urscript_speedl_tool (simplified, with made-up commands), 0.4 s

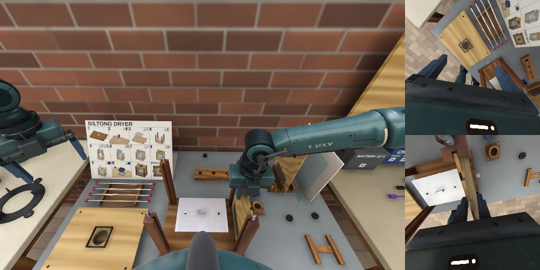R 127 459 260, 0 100 0, 100 0 -2, 22. L -388 339 276, 0 100 0, 77 0 63, 110. Base. Head 0 40. Camera 711, 0 64 77, 100 0 0

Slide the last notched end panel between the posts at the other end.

right: speedl(in_tool([0.000, 0.000, -0.101, 0.00, 0.00, 0.00]), a=5)
right: rq_move(204)
left: speedl(in_tool([0.000, 0.000, 0.000, 0.00, 0.00, 0.00]), a=5)
left: rq_move(0)
set_base([0.000, 0.000, 0.000])
set_head([0.00, 0.00])
